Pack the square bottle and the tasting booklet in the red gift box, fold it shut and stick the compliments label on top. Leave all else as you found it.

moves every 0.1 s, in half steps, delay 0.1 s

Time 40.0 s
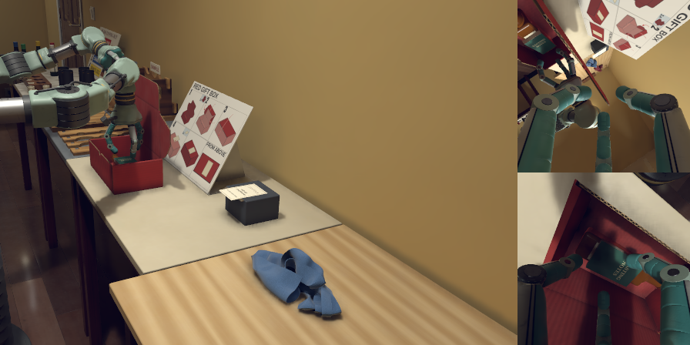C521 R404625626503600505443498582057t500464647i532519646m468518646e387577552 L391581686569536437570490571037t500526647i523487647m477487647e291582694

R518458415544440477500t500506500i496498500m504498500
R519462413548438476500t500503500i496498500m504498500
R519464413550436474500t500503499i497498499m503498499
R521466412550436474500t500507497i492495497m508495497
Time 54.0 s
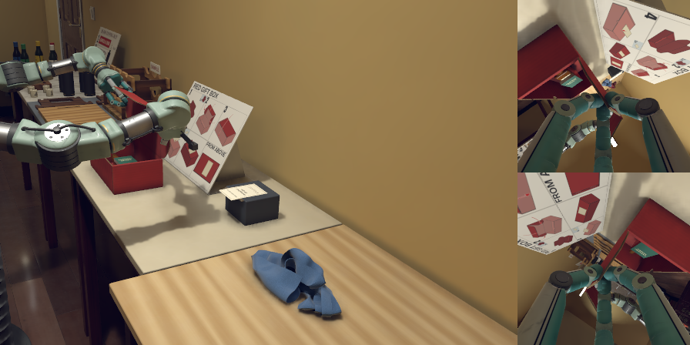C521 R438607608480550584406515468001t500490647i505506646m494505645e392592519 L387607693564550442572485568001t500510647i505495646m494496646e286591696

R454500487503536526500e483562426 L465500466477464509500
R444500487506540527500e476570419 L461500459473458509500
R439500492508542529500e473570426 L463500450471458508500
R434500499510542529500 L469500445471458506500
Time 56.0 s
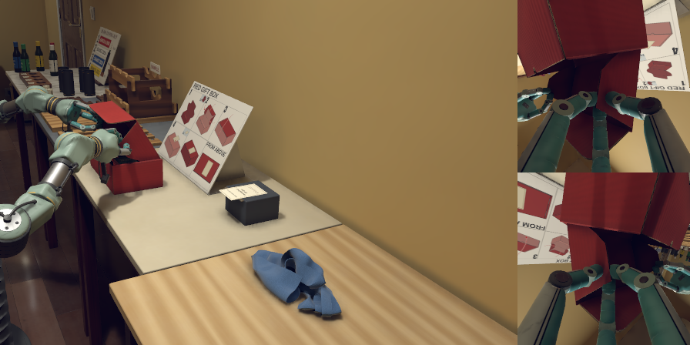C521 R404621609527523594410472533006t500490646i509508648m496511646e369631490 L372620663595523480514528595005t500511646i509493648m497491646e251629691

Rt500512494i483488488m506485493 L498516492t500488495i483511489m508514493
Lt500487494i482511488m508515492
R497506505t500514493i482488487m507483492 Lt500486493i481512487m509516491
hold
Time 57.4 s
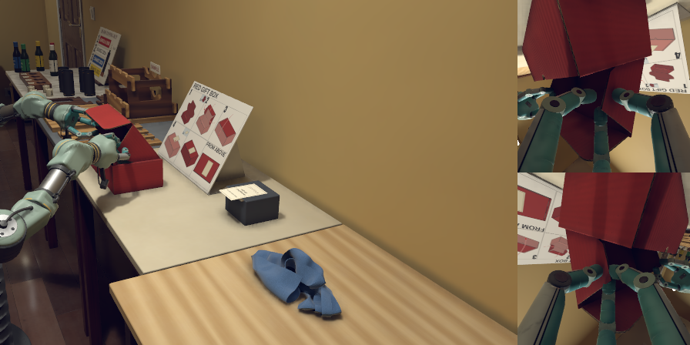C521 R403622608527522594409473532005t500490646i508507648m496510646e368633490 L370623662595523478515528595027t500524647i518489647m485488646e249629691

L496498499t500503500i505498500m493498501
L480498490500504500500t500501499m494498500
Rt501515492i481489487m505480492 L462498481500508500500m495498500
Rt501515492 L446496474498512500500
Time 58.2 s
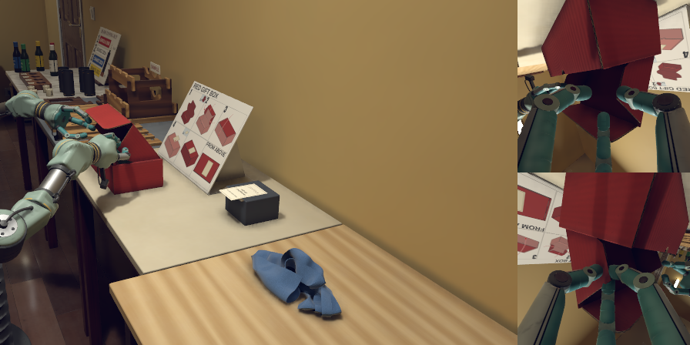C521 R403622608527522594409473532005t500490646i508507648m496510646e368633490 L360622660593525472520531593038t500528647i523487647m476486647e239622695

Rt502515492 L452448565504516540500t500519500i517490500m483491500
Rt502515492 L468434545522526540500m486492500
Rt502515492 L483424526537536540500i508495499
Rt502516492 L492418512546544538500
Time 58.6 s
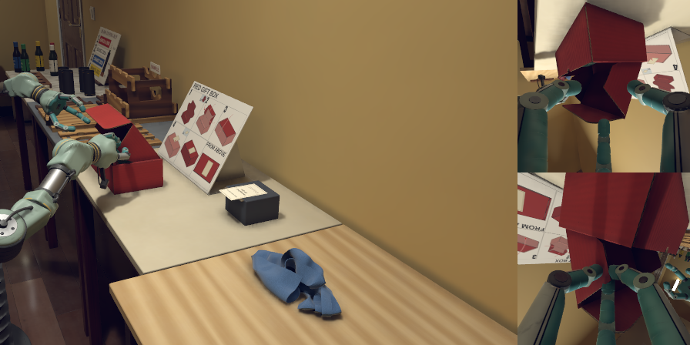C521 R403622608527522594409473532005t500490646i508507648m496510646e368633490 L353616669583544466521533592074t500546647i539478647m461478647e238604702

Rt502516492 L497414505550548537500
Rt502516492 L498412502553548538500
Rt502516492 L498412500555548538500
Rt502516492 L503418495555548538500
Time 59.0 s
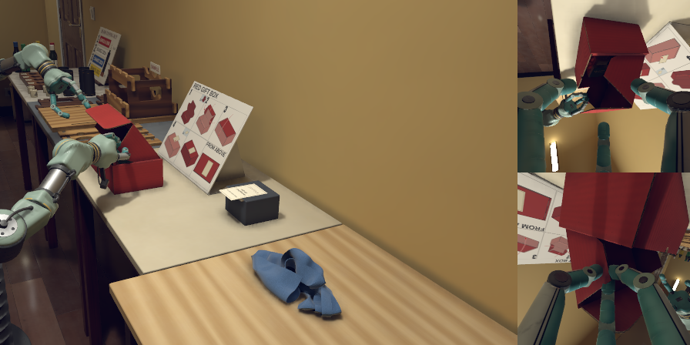C521 R403622608527522594409473532005t500490646i508507648m496510646e368633490 L352604670563568462538515591078t500547647i541476646m459476647e254589705

Rt502516492i481490487 L509424486554546536500
Rt502516492 L528440468552544534500
Rt502516492 L548456445549542533500
Rt502516492 L572476422547540531500
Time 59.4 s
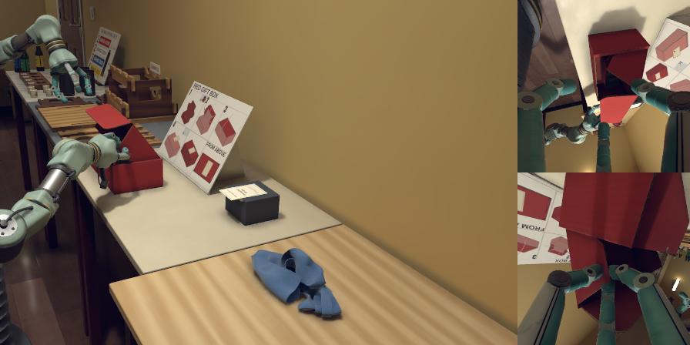C521 R403622608527522594409473532005t500490646i507508648m496510646e368633490 L354594668540587471558500581078t500547647i541476646m459476647e272571702

Rt502516492 L589490405545538530500
Rt502516492 L599498394542536528500
Rt502516492 L602502388542534526500
Rt502516492 L604504387542534526500
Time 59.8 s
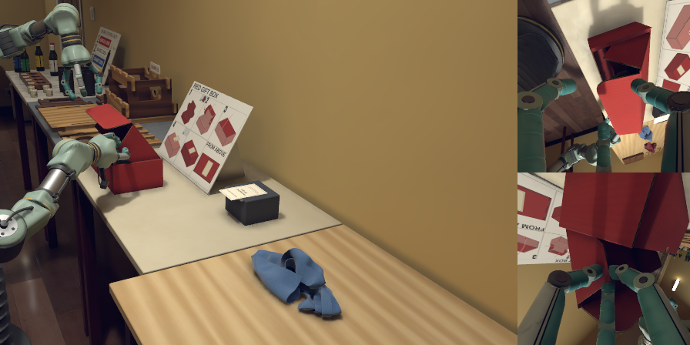C521 R403622608527522594409473532005t500490646i507508647m496510646e368633490 L367593655521597486574494567078t500547647i541476646m459476647e296557687

Rt502516492 L597504393540532525500
Rt502516492 L572502420530524516500
Rt502516492
Rt502516492 L513498483507506503500
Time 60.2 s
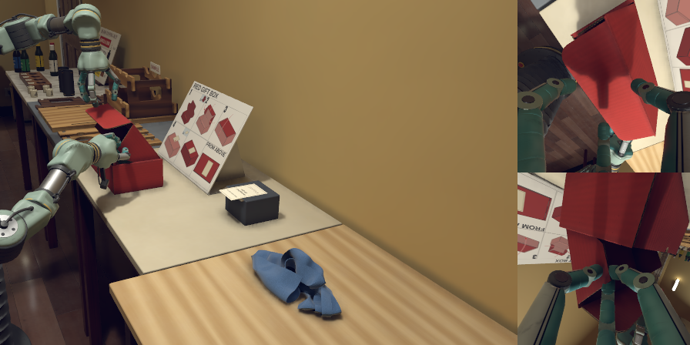C521 R403622608527521594409473532005t500490646i507507647m496510646e368633490 L381594640507600502584493553078t500547647i541476646m459476647e314548667

Rt502516492
Rt502516491
Rt502516491
Rt502516492
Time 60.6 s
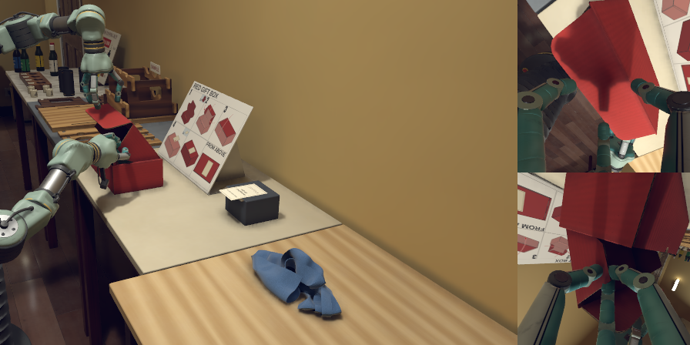C521 R403622608527522594409473532005t500490646i507508647m495510646e368633490 L382594639506600504585493552078t500547647i541476646m459476647e315548665

Rt502516492 L500504500
Rt502516492 L503520504
Rt502516491 L505540505500498500500
Rt502516491 L507550507
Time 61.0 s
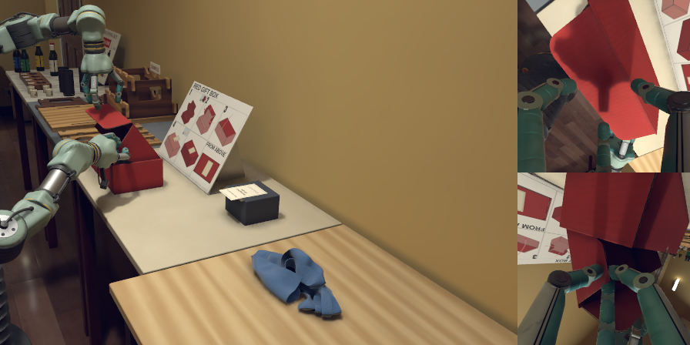C521 R403622608527522594409473532005t500490646i507507647m495510646e368633490 L383595639506600504585493551078t500547647i541476646m459476647e315550666

Rt502516491 L507552507
Rt502516492 L505546507
R496506503t501511495i487493492m504485495 L503536505
R496506499t500503499i496498498m501496499 L501524504
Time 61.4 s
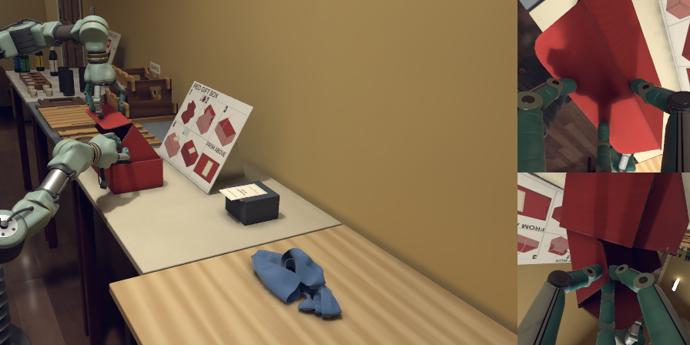C521 R403622608527522594409473532005t500490646i507508647m495510646e368633490 L384603640506600504585493552079t500547647i541476646m459476647e316554667

R497504496t500499500i501500500m499500500
R497502496t500498500i501501500m498501500 Lt500499500
Rt500497500i502501499m496501500 Lm501502500
Rt500496500i503502499m496501500
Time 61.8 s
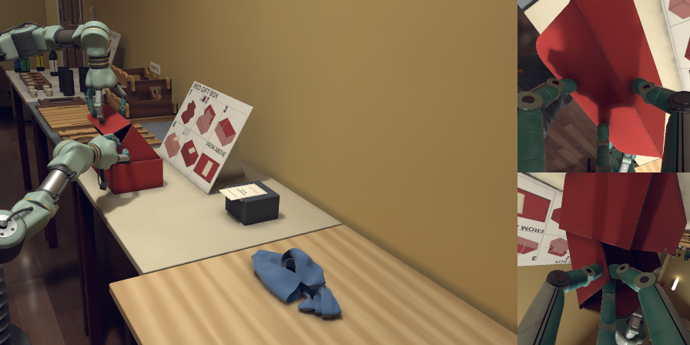C521 R403623608526522594409472531009t500488646i509509648m494512646e368632489 L384606640506600504585493552080t500548647i541476646m459475647e317555667

Rt500489500i510504499m489502500 Lt500498500
R498498500t500488500i509503499m489500500
Rt500493500i506501500m492499500 Lm501503499
Rt500500501
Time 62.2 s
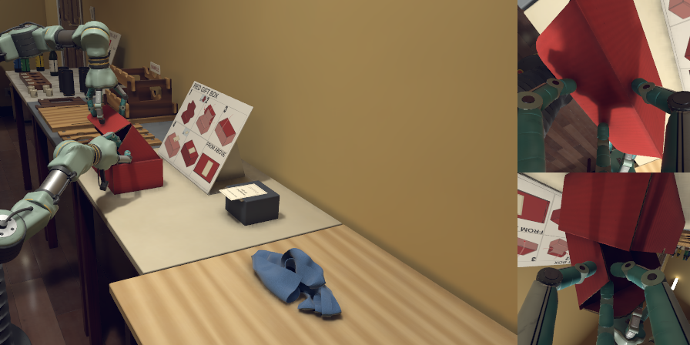C521 R403623608525522594409472531027t500477646i517512646m484512646e368632489 L384606640506600504585493552079t500548647i541476646m459475647e317555667

R493498497t500497500i506502500m493502500
R480498490500496500500 Lm500502500
R465498480500492500500
R452496473500490500500m497501501
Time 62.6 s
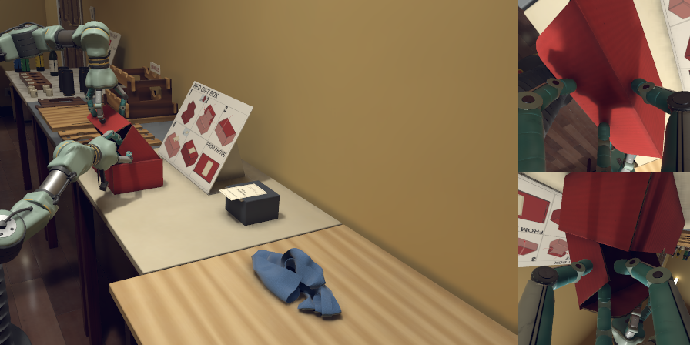C521 R402623607525522594409471531036t500474646i522513646m478512646e368632487 L384606640506600504585493552078t500548647i541476646m460477646e317555667

R451494467498490500500m498502501e491478455
R470486453494492509500 Lt500498499m500501501
R495482436489494518500 L496502501502498498500
R522474418483496528500 L498508500504498491500
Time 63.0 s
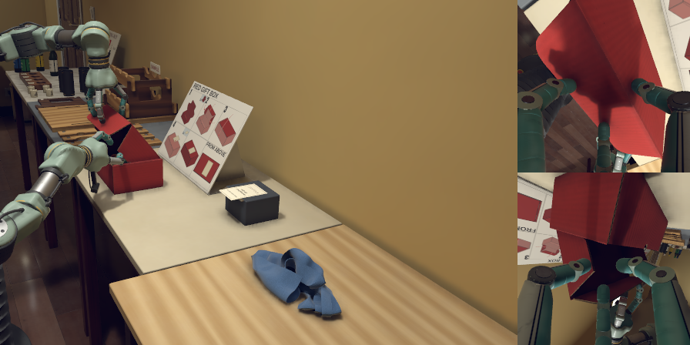C521 R396623601520524595408470527038t500473646i523514647m476514647e367627479 L384606640506600504585493552078t500548646i541476646m459477646e317555667

R532472416482498530500 L498518500509500484500m499500500
R528476435486498523500 L498526502513500481500t500498500
L499532504512500479500
L501536504511500482500t500498501
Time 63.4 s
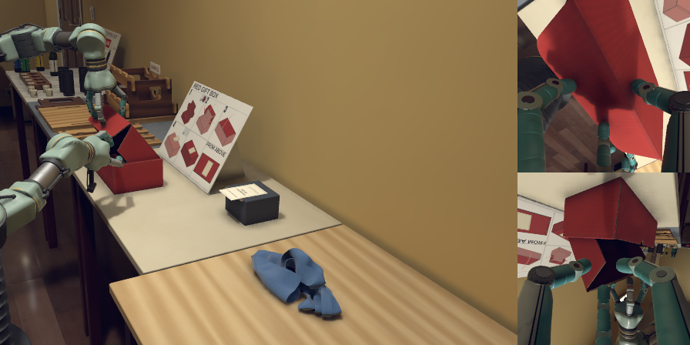C521 R400620590514534593413460528039t500473646i524514647m476514647e368615471 L385608640513599508584484552078t500547646i541476646m460477646e315558670

R499496496498500502500 L501538504509500484500m499500501
L501540504509500486500t500499501
L500542502508500488500
L498542500509498486500
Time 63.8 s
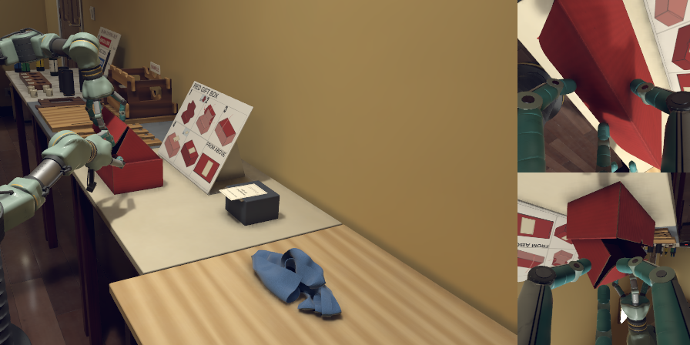C521 R401619588514535593414459529039t500473646i524514647m476514647e368615470 L385613641522597513582475551079t500546647i541476646m459476647e314562673

L496546499511500484500t500499500
L491548498516498476500m500502500
L487550496518500470500
L482552493522500465500t500499499
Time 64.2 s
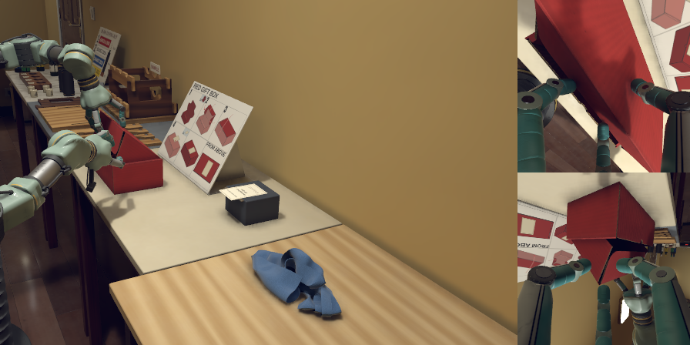C521 R401619588514536592414459529039t500473646i524514647m476514647e368615470 L385620641530593519579464549079t500547647i541476646m458475647e313566675

L480548490520500465500m501503499
L473530485511500482500e497506505
L468512482498500502500m501503499e498492500
L468500484487500519500i498502500m502503500
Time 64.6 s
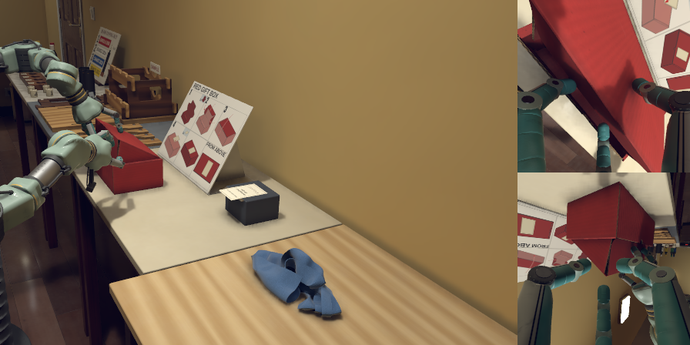C521 R401619588514536592414459529039t500473646i524514647m476514647e368615470 L383626639544586527573448545082t500551646i541476646m458475646e312568677

L473498485482500530500t500490499i492505499m508505499
L480498490478498535500
L482504491477500539500t500491500
L486510493477500537500t500498501i506497501m495497501
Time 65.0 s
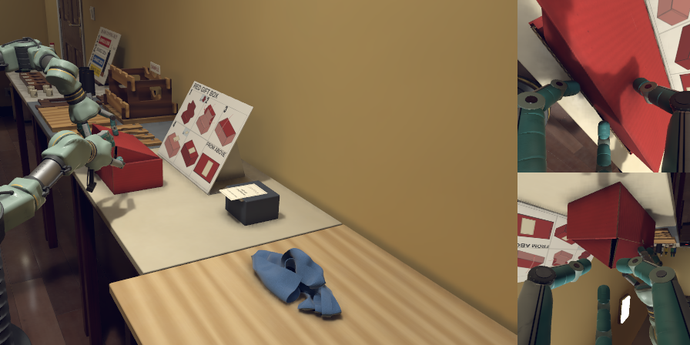C521 R401619588514536592414459529039t500473646i524514647m476514647e368615470 L379626637531593520579463549069t500548646i534480646m465480646e312567676

L487520495478500535500
L489530496481500528500
L491538496486500521500
L493532497t500497500
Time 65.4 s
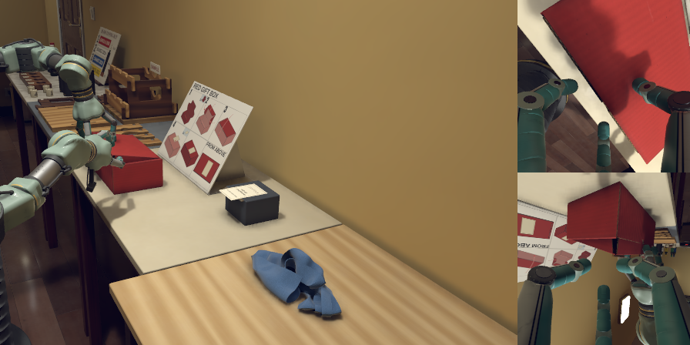C521 R401619588514536592414459529039t500473646i524514647m476514647e368615470 L377629636515598509584483552079t500549647i540477647m460477647e314570675

L494510499t500496500
L496460501
L496422501t500496499
L498418500t500499499
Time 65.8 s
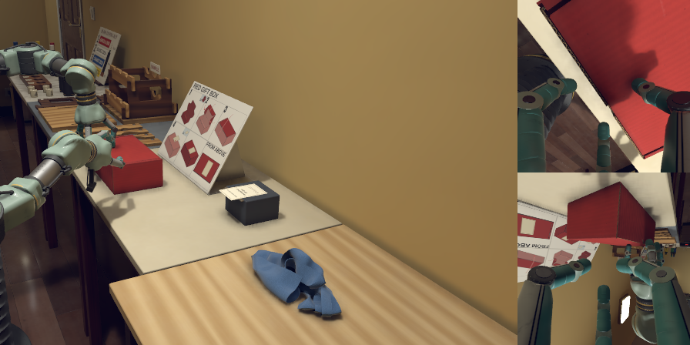C521 R401619588514536592414459529039t500473646i524514647m476514647e368615470 L377630636511599507584487552077t500546647i541477647m459476647e314568674

Lt500501500
Lt500502500
hold
hold
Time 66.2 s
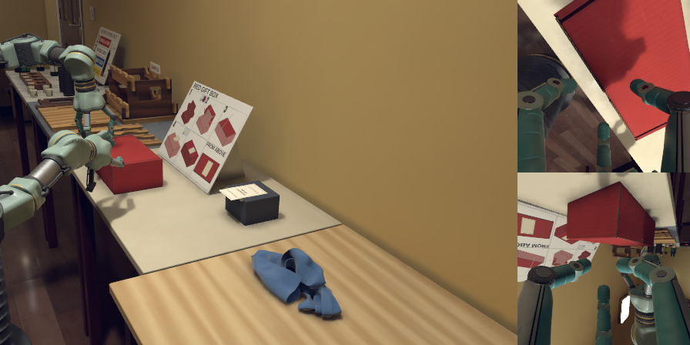C521 R401619588514536592414459529039t500473646i524514647m476514647e368615470 L377622636511599506584487552078t500547646i541477647m459476647e314564674

L498496500500500500500
hold
hold
R498496502
hold
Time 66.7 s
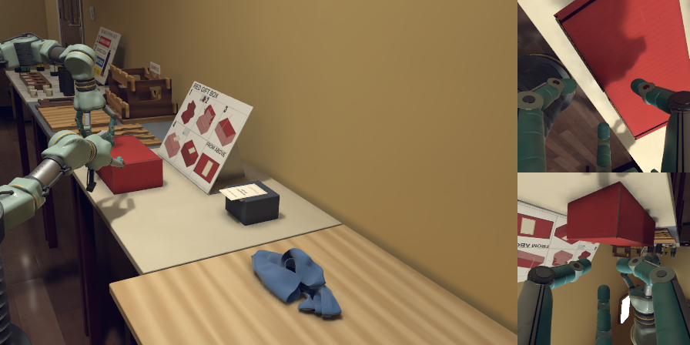C521 R401619588514536592414459529039t500473646i524514647m476514647e368615470 L377621636511599506584488552078t500547646i541477647m459476647e314564674

hold
R498498502
L496498501
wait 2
R502496500499500496500m501499500 Lt500499500i499500500m501500500
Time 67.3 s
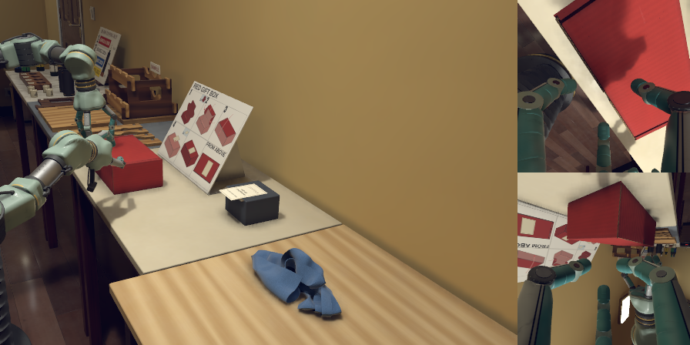C521 R401619589514536592414459529039t500473646i524514647m476514647e368615471 L377621636511599506584488552078t500547646i541477647m459476647e314564674

R531498494491500475500t500504500i496498500m504497500 Lt500491500i492505500m508505500
R565498487484500452500 Lt500488500i490506500m510506500
R594500481476500433500t500504500i496498500m504498500 Lt500488500i489506500m510506500
R608500478474500424500t500504499i495497498m506497498 Lt500488500i489506500m511506500
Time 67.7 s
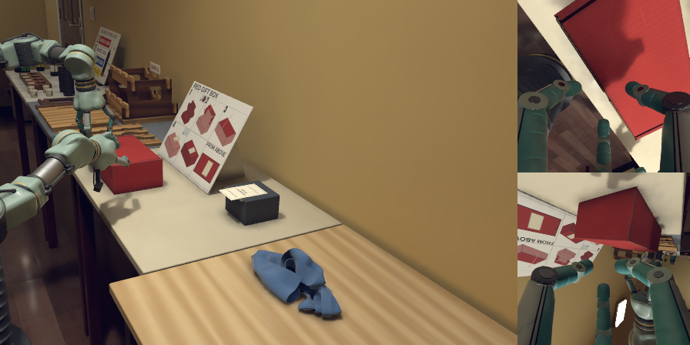C521 R409620587520538590408476530030t500477646i520512647m480511647e370613471 L377622636511599506584488552057t500536646i532482647m468481647e314564674

R612500478474500422500t500512495i485491492m516491492e519478514 Lt500488500i489506500m511506500
R614500477474500420500t500503499i496497498m505498498 Lt500497500i496503499m504503499
R614502477474500420500t500507497i491495496m509495496 Lt500486495i482510492m518510492
R614504477471500418500t500494503i508504504m492505504 Lt500498499i496502499m503502499
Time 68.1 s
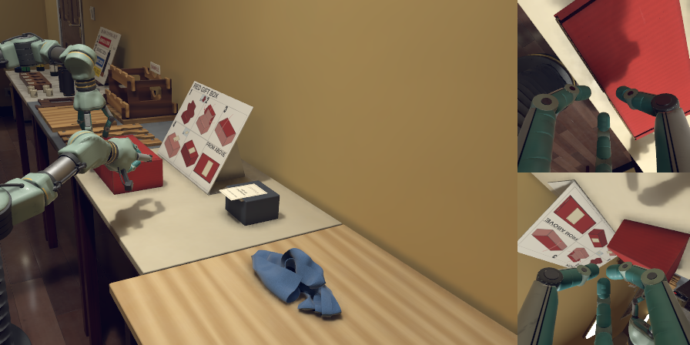C521 R427620584535538586407519530011t500484644i511506642m490506643e372610473 L377621636511599506584488552032t500525646i521488645m479488645e314564674

R611506476471500418500i507504504 Lt500487495i484509493m516509493
R609510472472500420500 Lt500503503i505497504m495497504
R604518467474500420500m496502502 Lt500495499i494504498m506504498
R598528458474500420500 Lt500506503i508495504m492495504
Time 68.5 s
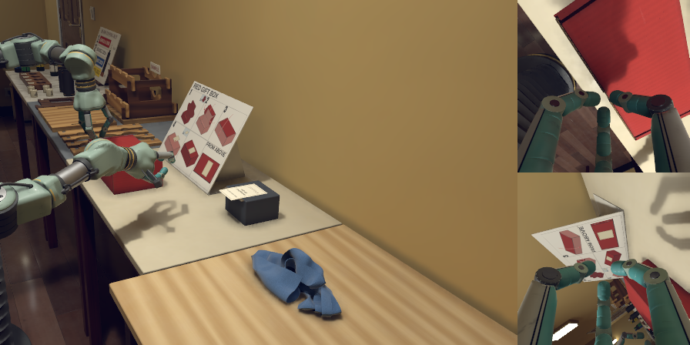C521 R444622580550531581423559524025t500479646i518510646m482510646e374610476 L377622636511599506584488552019t500519645i514492644m486492644e314564674

R590540451474500420500e504506509
R583548449474500422500e509488506 Li507496503
R572546451478502431500e520466508
R560538453482504440500e525458513 Lm499500501
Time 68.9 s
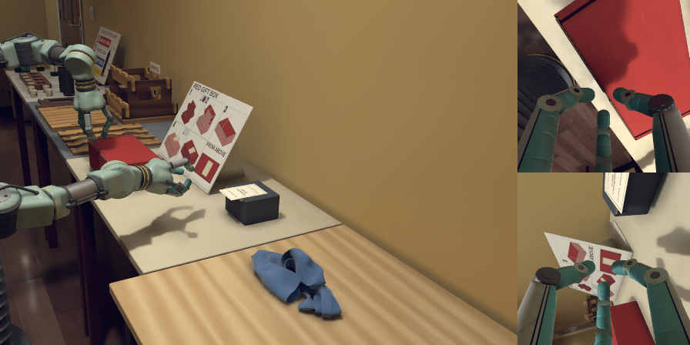C521 R458629574559519578453587514026t500479646i518510646m481511647e375609476 L377622636511599506584488552030t500523646i519489646m480488646e314564674

R551530457484504450500e524464518
R547528460484502452500e522482526
R553536457483500446500
R558544456480498439500
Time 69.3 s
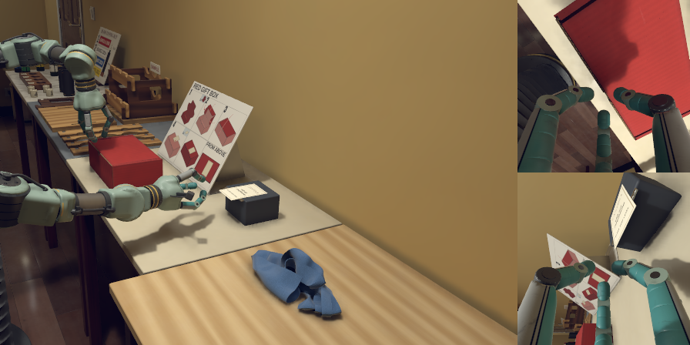C521 R467634567564508576478597507026t500479646i518510646m481511647e378605479 L377621636511599506584488552030t500523646i520488647m480489647e313564674

R546536464482498451500
R526520478
hold
R500498498
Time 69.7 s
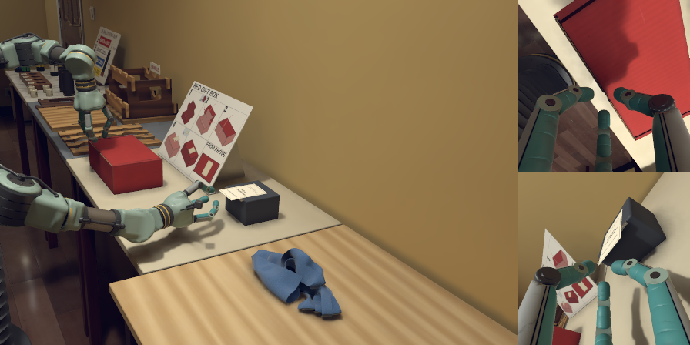C521 R473638562564500577499600500026t500479646i518510646m481511647e380608484 L377622636511599506584488552030t500523646i520488647m480489647e313564674

hold
hold
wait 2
L496498503
L497498505
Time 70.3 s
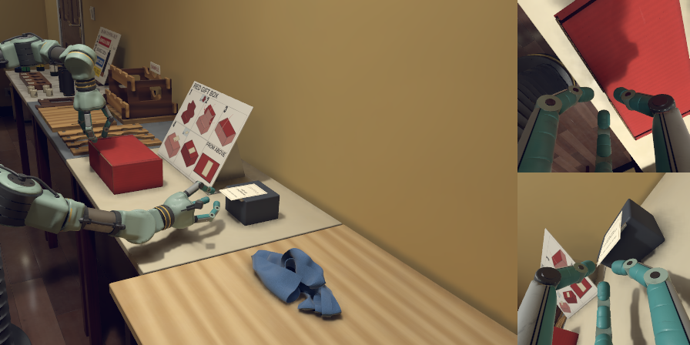C521 R473638562564500576500600500026t500479646i518510646m481511647e380608484 L377622636511599506584488552030t500523646i520488647m480489647e313564674

hold
hold
hold
hold
R512496510 Lt500495500i496503500m505503500
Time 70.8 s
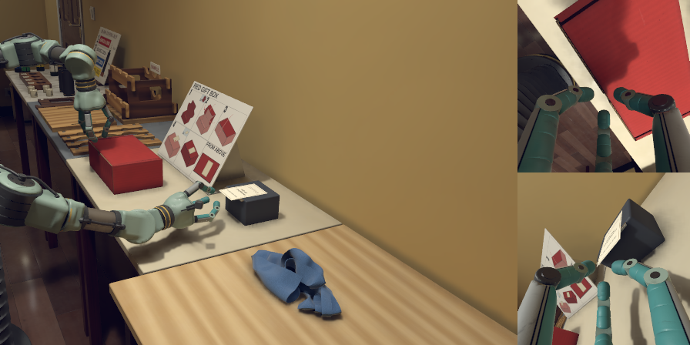C521 R473638562564500576500600500026t500479646i518510646m481511647e380608484 L377622636511599506584488552030t500523646i520488647m480489647e313564674

R528496519t500504500i497498500m504498500
R540494529t500505500i496498500m505497500 Lt500495500i495503500m505503500
R543494530t500501500i499500500m501499499 Li498501499m502501499
R540494529t500508497i490494496m511494495 Lt500492497i489506495m511506495
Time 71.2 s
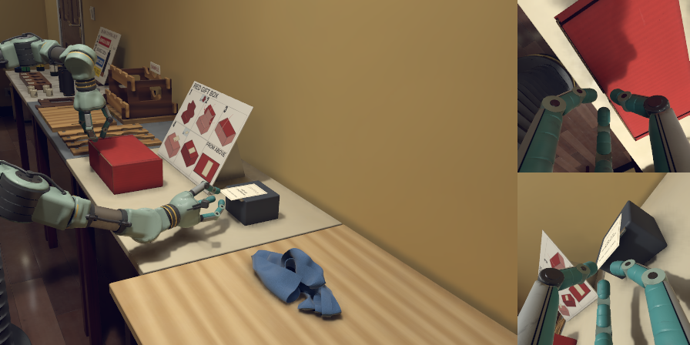C521 R479638566564500577500600500019t500482646i515509646m485509647e383608492 L377622636511599506584488552019t500518646i515491647m485491647e313564674

R537494523t500501500i499499500m501499500 Lt500498500i498501500m502501500
R526494517t500506497i492496496m508495496 Lt500494497i492505496m509505496
Rt500511495i486492492m514492492 Lt500502502i503498502m497498502
Rt500498502i503502502m497502502
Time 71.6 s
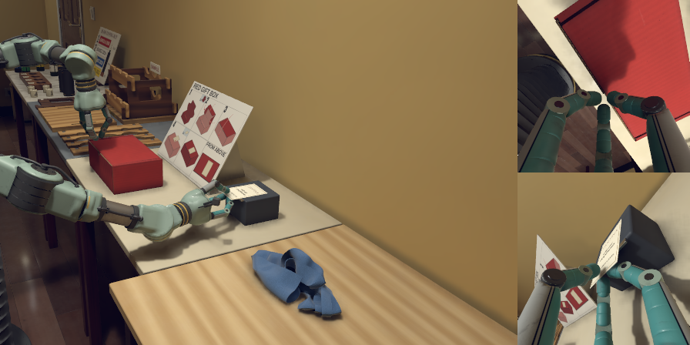C521 R484638569564500577500600500002t500489643i507504642m493504642e385608500 L377622636511599506584488552005t500512645i509495644m492495644e313564674

Lt500503502
Rt500493503
Rt500497501m492505504
Rt500505500i497498500m495503503
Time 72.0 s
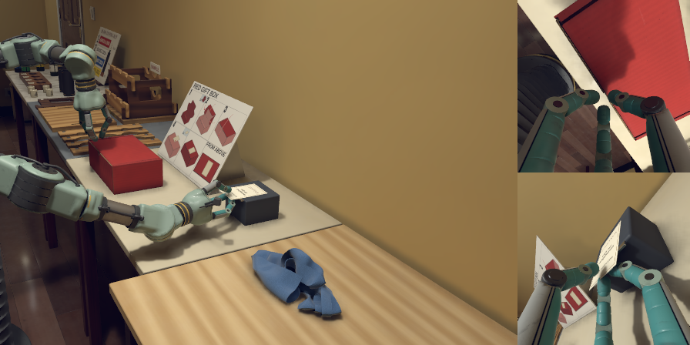C521 R484638568565500576500600500013t500483647i513508647m491506644e385608501 L377622636511599507584488552014t500515647i513493646m488493646e313564674

Rm496502502 Lm499500500
Rt500506500i496498500
Rt500506500i496498500
Rt500506500i499500500
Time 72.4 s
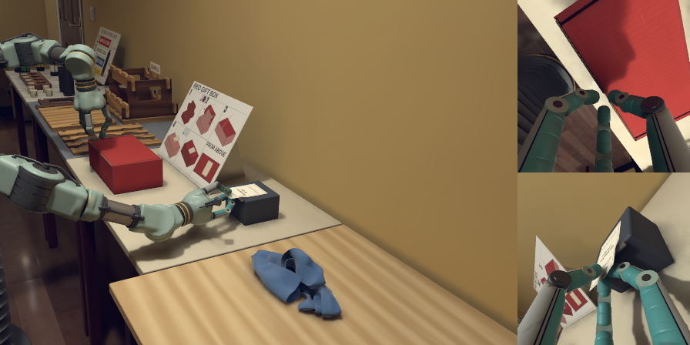C521 R484638569564500577500600500007t500491647i510506647m489507645e385608501 L377622636511599506584488552014t500515647i513493646m487493646e313564674

Rt500502499i499499499m498500501
Rt500512492i485490489m514491491
Rt500522484i471482476m528483479
R494494499t500530476i466478465m534480468 L503494504t500499500m501500500
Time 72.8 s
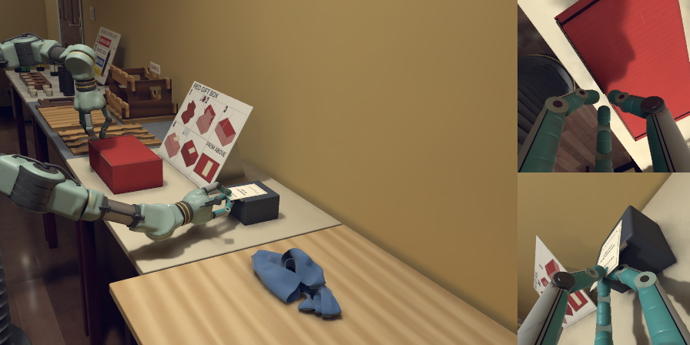C521 R484638569564500576500600500000t500494646i504505644m493505643e385608501 L377622636511599506584488552014t500515647i513493646m487493646e313564674

R494484499i469480468m530482471 L529482523500496498500t500496498i496502498m505503498
R491470498t500529478 L564468542499490496500t500499500i501500500m501500500
R482448493t500528478 L591456559499486494500i500500501
R470432492502500498500 L603452567500484492500
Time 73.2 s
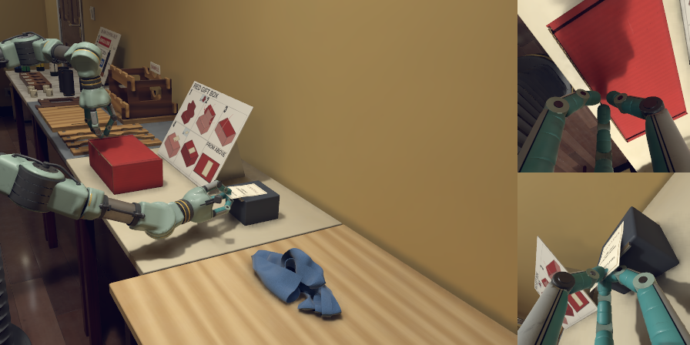C521 R484636569565500576500600500000t500494645i504505644m494505643e385607499 L384618641511599506582487555011t500514646i513493646m489493646e315562671

R450432506507500493500 L604452569500484492500
R430440528514500487500 L601454567500484490500
R407452555521500482500 L578462554500486492500
R391458575524500479500 L548476535
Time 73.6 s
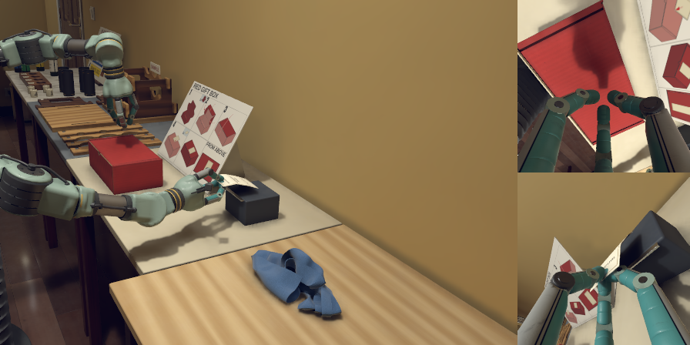C521 R476627571565493576504600505000t500494645i504505644m494505643e382607489 L400612651515599507577484562012t500514647i513493647m488493646e322560661

R379464586523500481500
R373470591517500484500
R382474583511500492500
R398480572502500498500
